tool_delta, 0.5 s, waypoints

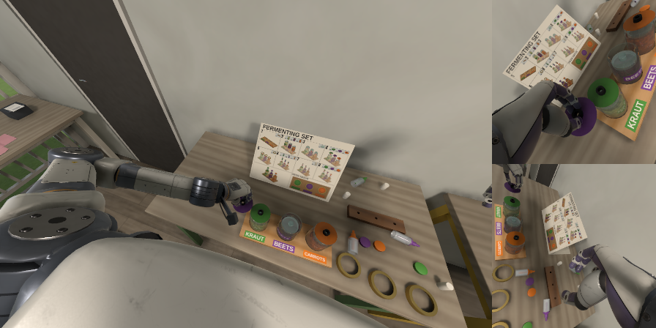R 567 341 132, 0 100 0, -50 0 87, 44, tips 15 17 124, 24 76 125, 6 77 125, -10 40 66, -21 39 60. L -16 587 270, 3 100 2, -78 4 -63, 13, tips 14 -36 124, 24 -64 125, 6 -64 125, -10 -43 56, -22 -42 50. Base. Head 20 52. Camera 768, 0 79 61, 100 0 0

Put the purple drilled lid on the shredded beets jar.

R500500500500500500501t500500500i500500500m500500500r500500500l500500500 L644405465500501545487t502489497i499506498m500505498r500500500l501500501 B500500500
